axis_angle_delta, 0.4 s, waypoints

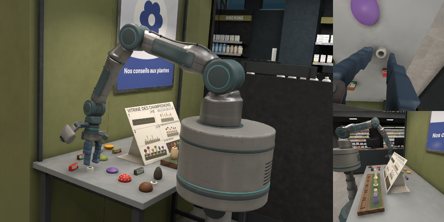R 629 16 42, 2 12 -99, 11 99 12, 40. Base. Camera -356 1223 569, 44 -88 -17, -89 -46 7

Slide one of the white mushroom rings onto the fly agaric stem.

position: 0.2 -0.2 -3.0; rotation: 0.02 0.33 -0.94 0.5
base: 0.0 0.0 0.0
